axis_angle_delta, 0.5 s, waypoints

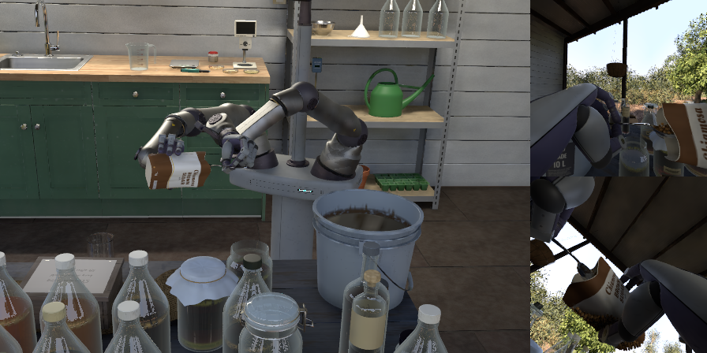R 852 -83 318, 92 38 -11, 4 17 98, 78, tips 18 1 137, 27 97 139, 6 93 138, -16 96 134. L 764 49 296, 81 18 -56, -21 -80 -56, 0, tips 18 -41 112, 24 -58 113, 5 -37 100, -11 -28 77. Camera 2185 616 856, -89 -30 -35, -33 94 3

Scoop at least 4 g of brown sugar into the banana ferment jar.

right position: 0.0 0.0 0.0; rotation: -0.66 -0.73 -0.15 0.1; gripper: 6.2; thumb: -0.1 1.7 0.0; index: 0.0 -0.4 0.0; middle: 0.0 -0.8 -0.1; ring: 0.0 -0.1 0.0
left position: -1.1 4.4 -1.2; rotation: -0.25 0.20 0.95 6.6; thumb: 0.1 0.0 0.0; index: 0.0 0.1 -0.1; middle: 0.0 0.0 0.1; ring: 0.0 0.0 0.1
